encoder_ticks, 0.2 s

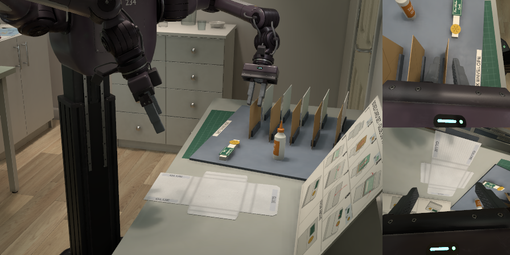R joints 126 45 -122 122 -50 12 109, 456 -89 204, 20 33 -92, -86 51 0, 110. L joints 93 121 -103 124 -62 21 -143, 306 383 119, 29 -48 -83, -86 -52 0, 23. Torso joints 733. Base. Camera 1375 -699 600, -74 57 -36, 61 79 2
3483,2565,661,3436,1480,2180,3291,110,3108,3420,877,3461,1338,2289,421,23,733,0,0,2048

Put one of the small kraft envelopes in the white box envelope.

3483,2564,661,3436,1480,2180,3291,110,3107,3416,879,3458,1337,2292,418,0,733,0,0,2048
